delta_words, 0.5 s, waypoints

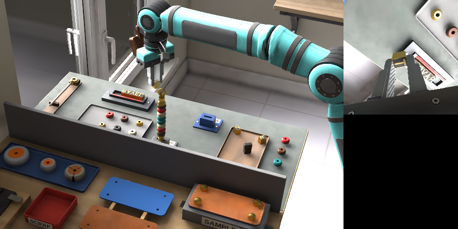R -26 1010 1507, 1 100 0, -82 1 -57, 19. Base. Camera 1127, 2 60 80, 100 -3 0

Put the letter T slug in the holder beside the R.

R left 121 down 41 away 57 ccw 33 close 8 B500500500
